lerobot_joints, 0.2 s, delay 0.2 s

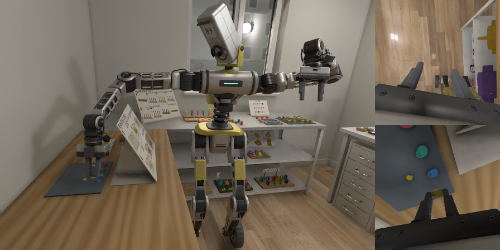R joints 91 84 -121 72 -77 49 -12, 383 -604 59, 21 -2 -98, 8 100 0, 24. L joints 133 74 -97 129 -73 95 -134, 346 269 384, 34 -6 -94, -17 -99 0, 60. Torso joints 417. Base. Camera 1126 -290 495, -95 7 -29, 7 100 4
{"right_j1.pos": 90.5, "right_j2.pos": 83.7, "right_j3.pos": -121.5, "right_j4.pos": 71.7, "right_j5.pos": -76.6, "right_j6.pos": 48.8, "right_j7.pos": -11.8, "right_grip.pos": 22, "left_j1.pos": 133.2, "left_j2.pos": 74.5, "left_j3.pos": -97.0, "left_j4.pos": 129.0, "left_j5.pos": -73.2, "left_j6.pos": 95.3, "left_j7.pos": -133.9, "left_grip.pos": 54, "t1.pos": 416.6, "forward.pos": 0.0, "left.pos": 0.0, "turn_left.pos": 0.0}

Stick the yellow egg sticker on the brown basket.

{"right_j1.pos": 94.3, "right_j2.pos": 101.9, "right_j3.pos": -114.0, "right_j4.pos": 82.7, "right_j5.pos": -84.4, "right_j6.pos": 58.5, "right_j7.pos": -18.7, "right_grip.pos": 17, "left_j1.pos": 133.2, "left_j2.pos": 74.5, "left_j3.pos": -96.9, "left_j4.pos": 129.0, "left_j5.pos": -73.2, "left_j6.pos": 95.3, "left_j7.pos": -133.9, "left_grip.pos": 54, "t1.pos": 416.6, "forward.pos": 0.0, "left.pos": 0.0, "turn_left.pos": 0.0}
